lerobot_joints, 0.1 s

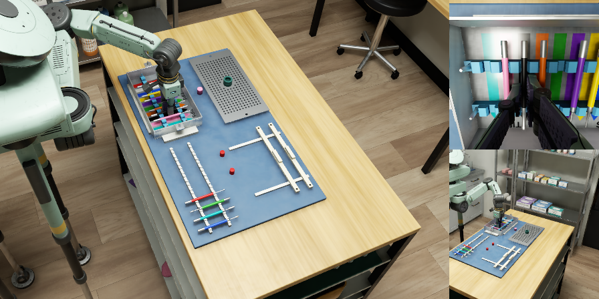R joints -85 107 77 132 -111 -88 -48, 551 89 42, 0 0 -100, 1 100 0, 6. Torso joints 618. Base. Camera 186 -983 1289, 30 54 -79, 91 -41 6
{"j1.pos": -85.0, "j2.pos": 106.8, "j3.pos": 77.1, "j4.pos": 132.3, "j5.pos": -111.1, "j6.pos": -88.2, "j7.pos": -48.3, "grip.pos": 5, "t1.pos": 618.1, "forward.pos": 0.0, "left.pos": 0.0, "turn_left.pos": 0.0}

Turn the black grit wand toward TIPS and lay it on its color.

{"j1.pos": -85.0, "j2.pos": 106.8, "j3.pos": 77.1, "j4.pos": 132.3, "j5.pos": -111.1, "j6.pos": -88.2, "j7.pos": -48.3, "grip.pos": 18, "t1.pos": 618.1, "forward.pos": -0.2, "left.pos": 0.3, "turn_left.pos": 0.0}
